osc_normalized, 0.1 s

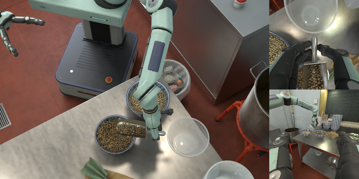R 492 -87 294, 31 95 -7, 95 -31 -3, 152, tips 0 -92 177, 15 90 178, -15 90 178. L 720 559 138, 12 21 -97, 94 28 17, 13, tips 0 20 176, 15 -16 178, -15 -15 178. Camera 1273 612 1547, -45 -12 -88, -26 97 0

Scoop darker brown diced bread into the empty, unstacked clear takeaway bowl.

[0.000, 0.000, 0.000, 0.000, 0.000, 0.000, -1.00, 0.000, 0.000, 0.000, 0.000, 0.000, 0.000, 0.000, 0.000, 0.000, -0.068, 0.107, 0.014, 0.004, 0.002, 0.093, 1.00, 0.000, 0.000, 0.000, 0.000, 0.000, 0.000, 0.000, 0.000, 0.000]
